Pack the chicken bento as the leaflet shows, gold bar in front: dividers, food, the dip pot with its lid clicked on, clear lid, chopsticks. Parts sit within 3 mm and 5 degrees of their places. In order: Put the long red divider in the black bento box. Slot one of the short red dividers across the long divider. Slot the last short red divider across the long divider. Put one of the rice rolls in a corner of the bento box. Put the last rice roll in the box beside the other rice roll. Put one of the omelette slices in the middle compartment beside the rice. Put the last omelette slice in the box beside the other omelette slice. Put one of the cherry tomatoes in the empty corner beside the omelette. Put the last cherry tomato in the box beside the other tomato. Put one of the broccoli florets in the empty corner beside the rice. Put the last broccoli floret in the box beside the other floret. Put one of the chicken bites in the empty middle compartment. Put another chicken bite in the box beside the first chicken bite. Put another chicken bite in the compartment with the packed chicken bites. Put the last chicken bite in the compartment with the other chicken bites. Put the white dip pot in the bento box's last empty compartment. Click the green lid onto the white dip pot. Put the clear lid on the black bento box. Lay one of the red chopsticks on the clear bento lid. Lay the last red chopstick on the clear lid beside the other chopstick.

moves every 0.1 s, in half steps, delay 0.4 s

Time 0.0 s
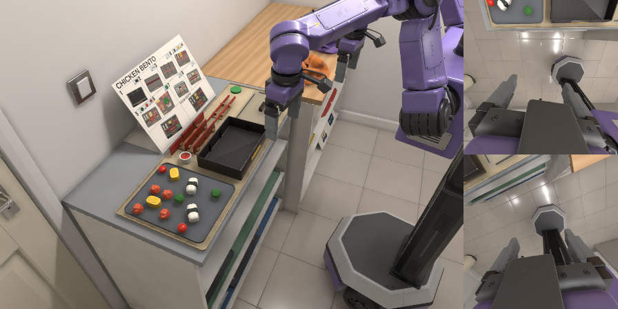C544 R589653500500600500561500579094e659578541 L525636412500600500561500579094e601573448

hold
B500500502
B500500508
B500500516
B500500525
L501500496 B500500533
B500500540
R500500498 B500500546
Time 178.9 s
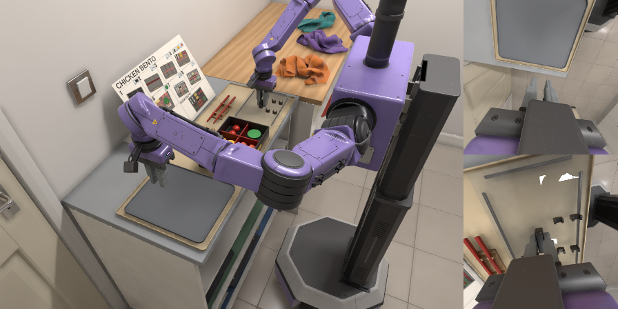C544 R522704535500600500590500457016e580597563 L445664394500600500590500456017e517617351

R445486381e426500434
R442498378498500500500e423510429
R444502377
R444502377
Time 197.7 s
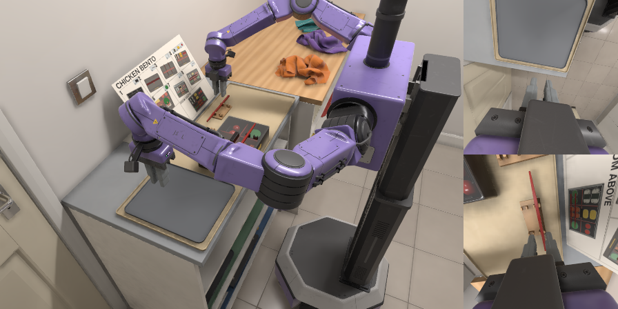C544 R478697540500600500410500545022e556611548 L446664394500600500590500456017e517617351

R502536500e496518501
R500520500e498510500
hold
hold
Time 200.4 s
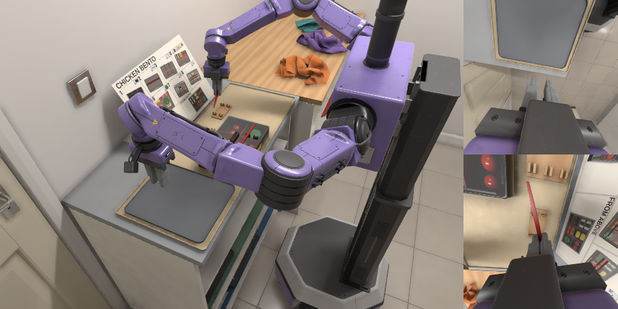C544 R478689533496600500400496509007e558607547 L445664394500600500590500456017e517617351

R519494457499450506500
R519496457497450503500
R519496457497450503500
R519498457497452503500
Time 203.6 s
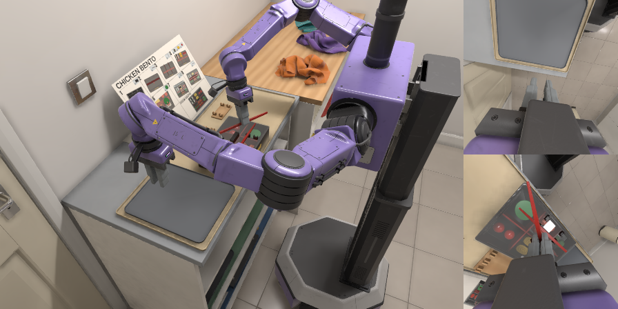C544 R503686478516596476553471420007e555610545 L445664394500600500590500456017e517617351

R522510462497450495500
R518508469497460497500
R511504482499474498500
R506502493
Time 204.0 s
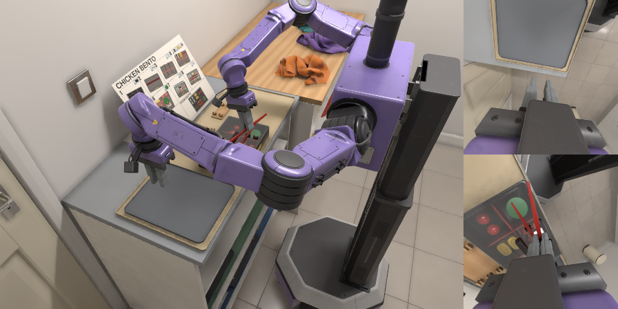C544 R507687472524595480572469438007e552612539 L445664394500600500590500456017e517617351

hold
hold
R500500500
R500502498
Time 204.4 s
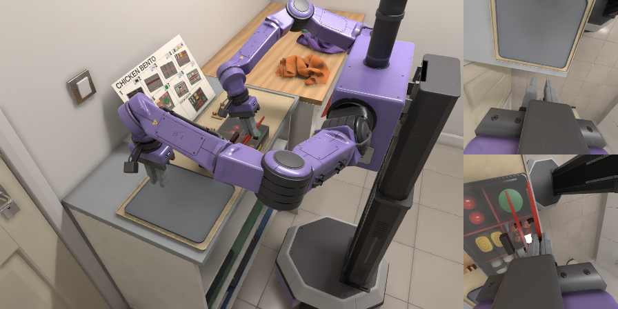C544 R509688467531594484584466457007e549614533 L445664394500600500590500456017e517617351

R499518498500502500500
R497536497500502502500
R497542497
R498538500
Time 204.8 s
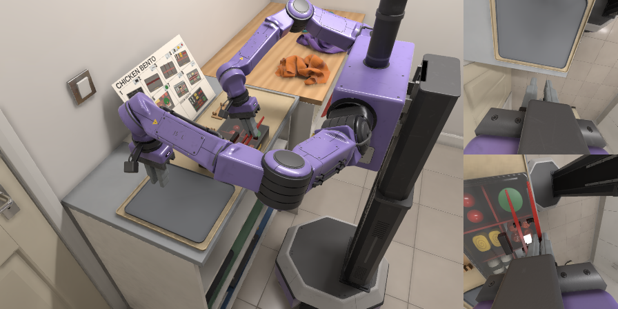C544 R510688467531594485584465459007e549614533 L445664394500600500590500456017e517617351

R498528500
R498520501
R495512503
R493506504501500502500
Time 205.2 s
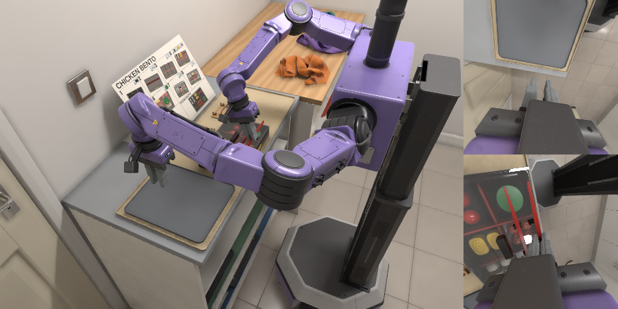C544 R509693466531594485584466459007e548616532 L445664394500600500590500456017e517617351

R493502504507500512500e505480495
R495502503513500524500
R498502501516500529500
R498502501514500528500
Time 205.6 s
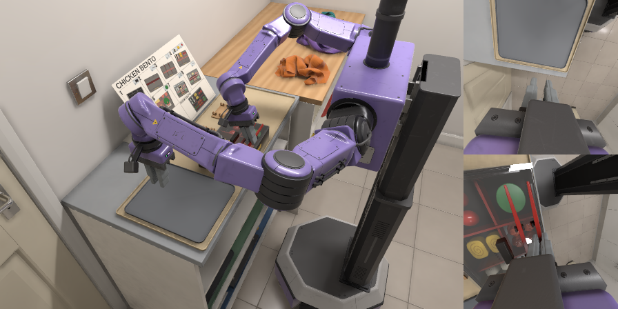C544 R509697466530594485584466458007e547618532 L445664394500600500590500456017e517617351

R498502501512500526500
R498502501512500526500
R500504502513500524500
R500504500511500521500
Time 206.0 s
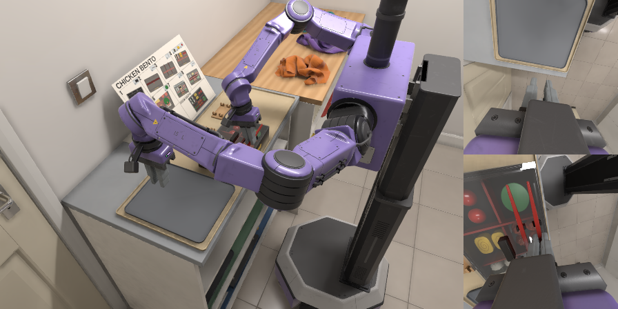C544 R508697467519598491588479457007e548614532 L446664394500600500590500456017e517617351

R502506499506500516500
hold
R504504499
hold
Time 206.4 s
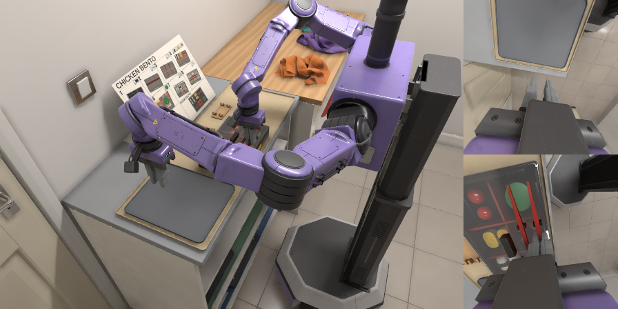C544 R508697467505600498589495456007e550610531 L446664394500600500590500456017e517617351

hold
hold
hold
R500500500500500500515
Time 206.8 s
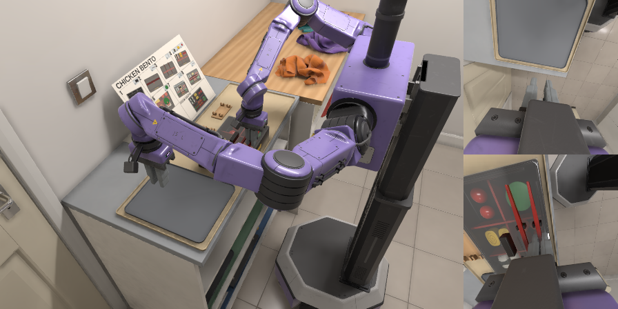C544 R508698467499600500590500456007e551608530 L445664394500600500590500456017e517617351

hold
hold
hold
R500486500
R500464500
